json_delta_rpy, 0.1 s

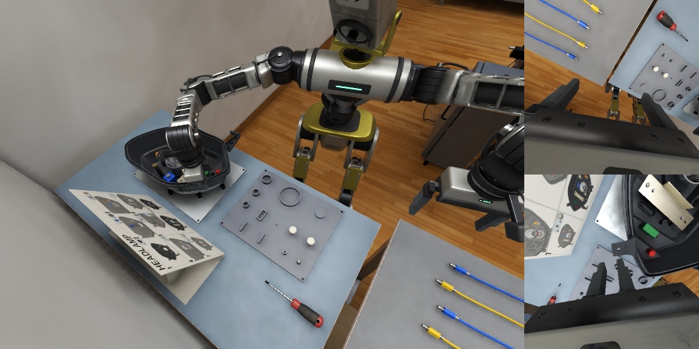R 445 -363 202, -1 -1 -100, -89 -46 1, 20. L 459 240 366, 0 0 -100, 0 -100 0, 110. Base. Camera 763 -15 836, -52 -23 -82, -32 94 -7

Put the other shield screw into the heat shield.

{"right": {"position": {"x": 7.4, "y": 27.9, "z": -3.2}, "rotation": {"roll": -0.2, "pitch": -0.2, "yaw": 4.4}}}
